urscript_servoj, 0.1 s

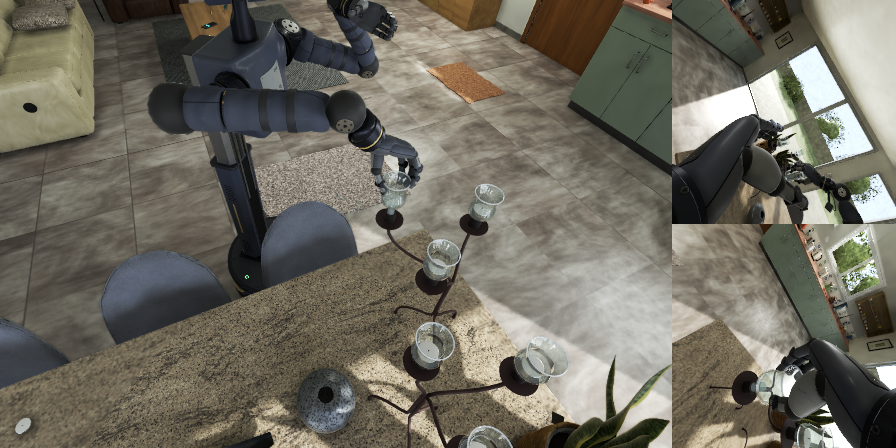R joints -26 127 31 88 -48 51 136, 582 -366 546, 24 -21 -95, 64 77 0, 37, tips 15 19 124, 21 69 126, 4 73 126, -13 71 122, -28 66 109. L joints 62 28 -12 143 53 -85 136, 410 65 708, 23 -97 13, -97 -21 16, 96, tips 15 12 123, 21 -106 124, 4 -106 125, -13 -107 122, -28 -104 102. Torso joints 803. Camera 621 -933 1087, -18 60 -78, 95 30 1
servoj([-0.4531, 2.2111, 0.5375, 1.5301, -0.8407, 0.8919, 2.3798]) # right
rq_move(157) # right
set_thumb([0.015, 0.019, 0.124]) # right
set_index([0.021, 0.069, 0.126]) # right
set_middle([0.004, 0.073, 0.126]) # right
set_ring([-0.013, 0.071, 0.122]) # right
set_little([-0.028, 0.066, 0.109]) # right
servoj([1.0824, 0.4866, -0.2027, 2.5014, 0.9244, -1.4856, 2.3788]) # left
rq_move(0) # left
set_thumb([0.015, 0.012, 0.123]) # left
set_index([0.021, -0.106, 0.124]) # left
set_middle([0.004, -0.106, 0.125]) # left
set_ring([-0.013, -0.107, 0.122]) # left
set_little([-0.028, -0.104, 0.102]) # left
set_torso([0.803])

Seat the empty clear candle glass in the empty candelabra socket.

servoj([-0.4615, 2.2077, 0.5335, 1.5329, -0.8425, 0.8813, 2.3761]) # right
rq_move(198) # right
set_thumb([0.015, 0.052, 0.114]) # right
set_index([0.020, 0.052, 0.121]) # right
set_middle([0.004, 0.061, 0.122]) # right
set_ring([-0.012, 0.066, 0.120]) # right
set_little([-0.028, 0.065, 0.109]) # right
servoj([1.0826, 0.4860, -0.2041, 2.5002, 0.9233, -1.4852, 2.3784]) # left
